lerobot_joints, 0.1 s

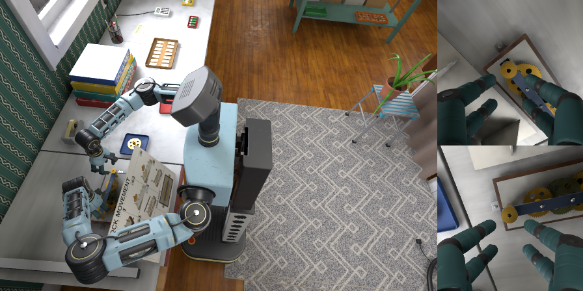R joints 80 16 -91 74 -99 83 160, 545 -38 127, 0 0 -100, 19 98 0, 33, tips 19 -25 131, 19 25 131, -19 25 131, -19 -25 131. L joints 102 35 -120 96 97 -65 -161, 512 152 128, 0 -1 -100, 79 -62 0, 34, tips 19 25 132, 19 -25 131, -19 -25 131, -19 25 131. Torso joints 737. Base. Camera 59 430 1166, -1 -53 -85, -99 -9 7
{"right_j1.pos": 80.3, "right_j2.pos": 15.6, "right_j3.pos": -91.2, "right_j4.pos": 74.1, "right_j5.pos": -99.1, "right_j6.pos": 83.2, "right_j7.pos": 160.1, "right_grip.pos": 30, "right_thumb_x.pos": 18.6, "right_thumb_y.pos": -24.8, "right_thumb_z.pos": 131.2, "right_index_x.pos": 18.6, "right_index_y.pos": 24.8, "right_index_z.pos": 131.3, "right_middle_x.pos": -18.6, "right_middle_y.pos": 24.7, "right_middle_z.pos": 131.3, "right_ring_x.pos": -18.6, "right_ring_y.pos": -24.9, "right_ring_z.pos": 131.3, "left_j1.pos": 102.2, "left_j2.pos": 34.7, "left_j3.pos": -120.3, "left_j4.pos": 96.0, "left_j5.pos": 97.4, "left_j6.pos": -65.0, "left_j7.pos": -160.9, "left_grip.pos": 30, "left_thumb_x.pos": 18.6, "left_thumb_y.pos": 24.9, "left_thumb_z.pos": 131.5, "left_index_x.pos": 18.6, "left_index_y.pos": -24.9, "left_index_z.pos": 131.3, "left_middle_x.pos": -18.6, "left_middle_y.pos": -24.9, "left_middle_z.pos": 131.3, "left_ring_x.pos": -18.6, "left_ring_y.pos": 24.6, "left_ring_z.pos": 131.3, "t1.pos": 736.9, "forward.pos": 0.0, "left.pos": 0.0, "turn_left.pos": 0.0}

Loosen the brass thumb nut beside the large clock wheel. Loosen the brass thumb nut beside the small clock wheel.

{"right_j1.pos": 80.1, "right_j2.pos": 15.8, "right_j3.pos": -91.3, "right_j4.pos": 74.1, "right_j5.pos": -99.3, "right_j6.pos": 82.9, "right_j7.pos": 160.0, "right_grip.pos": 25, "right_thumb_x.pos": 18.6, "right_thumb_y.pos": -21.8, "right_thumb_z.pos": 130.7, "right_index_x.pos": 18.6, "right_index_y.pos": 19.8, "right_index_z.pos": 130.3, "right_middle_x.pos": -18.6, "right_middle_y.pos": 19.7, "right_middle_z.pos": 130.3, "right_ring_x.pos": -18.6, "right_ring_y.pos": -19.9, "right_ring_z.pos": 130.3, "left_j1.pos": 102.0, "left_j2.pos": 34.6, "left_j3.pos": -120.6, "left_j4.pos": 96.1, "left_j5.pos": 96.9, "left_j6.pos": -64.8, "left_j7.pos": -160.5, "left_grip.pos": 25, "left_thumb_x.pos": 18.6, "left_thumb_y.pos": 20.9, "left_thumb_z.pos": 130.5, "left_index_x.pos": 18.6, "left_index_y.pos": -20.9, "left_index_z.pos": 130.3, "left_middle_x.pos": -18.6, "left_middle_y.pos": -20.9, "left_middle_z.pos": 130.3, "left_ring_x.pos": -18.6, "left_ring_y.pos": 20.6, "left_ring_z.pos": 130.3, "t1.pos": 736.9, "forward.pos": 0.2, "left.pos": 0.0, "turn_left.pos": 0.0}
